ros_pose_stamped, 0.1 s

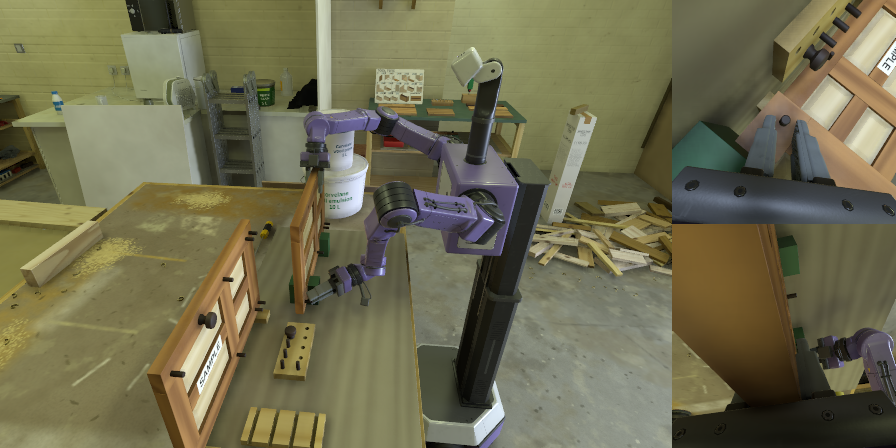R 554 10 284, 0 38 -93, -100 0 0, 28. L 522 312 78, 84 47 -28, 0 50 87, 20. Base. Camera 363 1205 866, 8 -86 -51, -100 -10 0
right_pose: {position: {x: 0.5540, y: 0.0105, z: 0.2837}, orientation: {x: -0.693, y: 0.695, z: 0.136, w: 0.137}}
right_gripper: {position: 0.0284}
left_pose: {position: {x: 0.5224, y: 0.3124, z: 0.0781}, orientation: {x: 0.239, y: 0.763, z: 0.439, w: 0.411}}
left_gripper: {position: 0.0204}
base: {forward: 0.0000, left: 0.0000, turn_left: 0.000}

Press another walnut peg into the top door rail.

right_pose: {position: {x: 0.5570, y: 0.0125, z: 0.2715}, orientation: {x: -0.693, y: 0.693, z: 0.142, w: 0.139}}
right_gripper: {position: 0.0182}
left_pose: {position: {x: 0.5180, y: 0.3100, z: 0.0780}, orientation: {x: 0.235, y: 0.764, z: 0.440, w: 0.409}}
base: {forward: 0.0001, left: 0.0000, turn_left: -0.001}
